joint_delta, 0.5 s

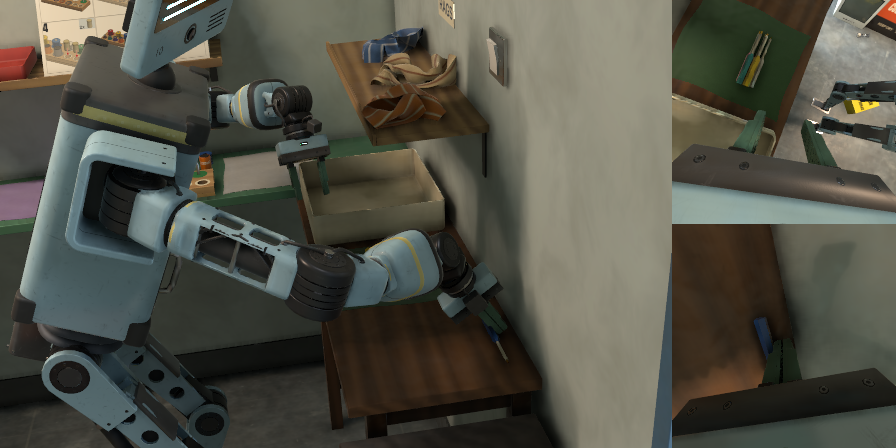R joints 92 32 -90 76 -136 53 -31, 679 -210 20, 58 0 -82, 82 2 57, 1. L joints 55 62 -34 133 -95 79 -24, 377 210 152, 9 -48 -87, -99 -17 -1, 51. Torso joints 432. Base. Camera 254 -1623 994, 8 89 -45, 99 -13 -8

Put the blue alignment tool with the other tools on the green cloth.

R523499506497661600408505 B500500500
